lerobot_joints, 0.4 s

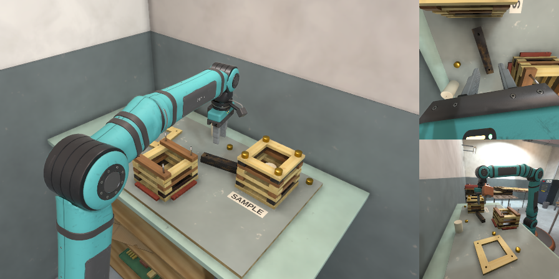R joints -17 10 87 0 84 -91, 725 210 156, -1 0 -100, -95 -31 0, 41. Base. Camera 43 -439 789, 58 59 -57, 73 -69 2
{"j1.pos": -17.4, "j2.pos": 9.6, "j3.pos": 86.7, "j4.pos": 0.3, "j5.pos": 83.7, "j6.pos": -90.8, "grip.pos": 38, "forward.pos": 0.0, "left.pos": 0.0, "turn_left.pos": 0.0}

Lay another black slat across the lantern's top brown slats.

{"j1.pos": -16.2, "j2.pos": 11.3, "j3.pos": 90.5, "j4.pos": 0.1, "j5.pos": 78.0, "j6.pos": -93.6, "grip.pos": 38, "forward.pos": 0.0, "left.pos": 0.0, "turn_left.pos": 0.0}
